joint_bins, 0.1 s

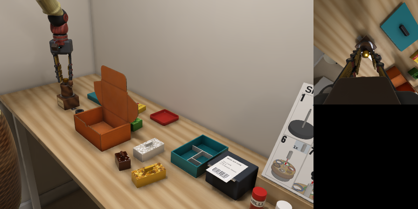R joints -13 29 29 80 0 42 -16, 646 148 151, -1 0 -100, 50 -87 0, 34. Torso joints 363. Base. Camera -283 -847 625, 80 43 -43, 48 -88 2

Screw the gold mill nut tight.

129 128 128 128 130 127 84 65 128 128 128 128
